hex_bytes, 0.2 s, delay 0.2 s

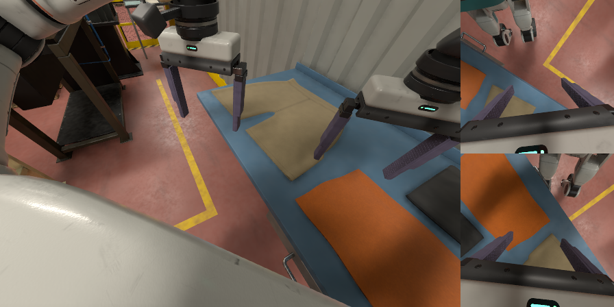R 264 272 192, 0 100 0, -93 0 36, 128. L -51 238 299, 0 100 0, -93 0 36, 128. Base. Head 21 52. Camera 1278, 0 78 62, 100 0 0

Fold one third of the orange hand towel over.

800800800800800800000800800800800800800000800800665800800
